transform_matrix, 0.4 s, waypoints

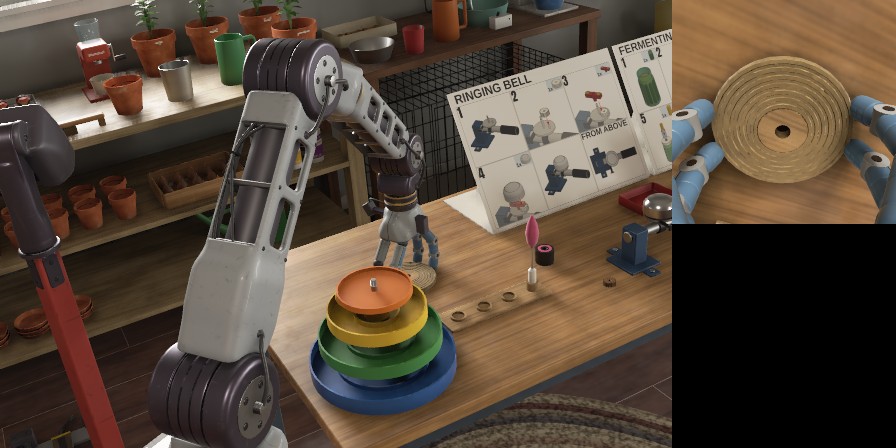R 868 130 15, 0 -1 -100, 100 1 0, 97, tips 19 -58 147, 18 55 147, -18 56 147, -18 -57 147. Base. Camera -135 -679 835, 63 62 -48, 65 -75 -12
matrix: -0.006 1.000 0.000 0.868 1.000 0.006 -0.007 0.130 -0.007 0.000 -1.000 0.015; gripper: 0.097; thumb: 0.019 -0.058 0.147; index: 0.018 0.055 0.147; middle: -0.018 0.056 0.147; ring: -0.018 -0.057 0.147
base: 0.000 0.000 0.000

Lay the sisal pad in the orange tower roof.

matrix: -0.006 1.000 -0.001 0.852 1.000 0.006 -0.007 0.122 -0.007 -0.001 -1.000 0.056; gripper: 0.081; thumb: 0.019 -0.047 0.148; index: 0.018 0.035 0.147; middle: -0.018 0.037 0.147; ring: -0.018 -0.037 0.147
